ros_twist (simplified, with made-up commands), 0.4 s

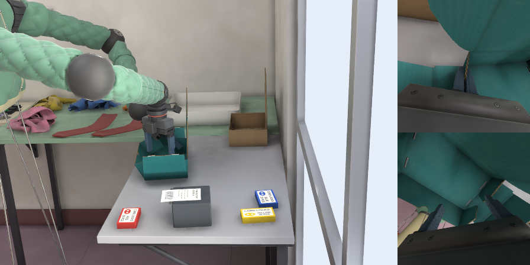R 654 -21 91, 1 0 -100, 79 -61 1, 95. L 705 174 36, 71 -20 -67, -26 -97 1, 2. Base. Camera 861 -1735 736, -4 95 -32, 100 2 -5

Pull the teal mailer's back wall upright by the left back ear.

right_twist: {linear: {x: 0.004, y: -0.062, z: 0.024}, angular: {x: 0.01, y: 0.00, z: 0.71}}
right_gripper: {position: 0.095}
left_twist: {linear: {x: 0.000, y: 0.000, z: 0.000}, angular: {x: 0.00, y: 0.00, z: 0.00}}
left_gripper: {position: 0.000}
cmd_vel: {linear: {x: 0.000, y: 0.000}, angular: {z: 0.000}}
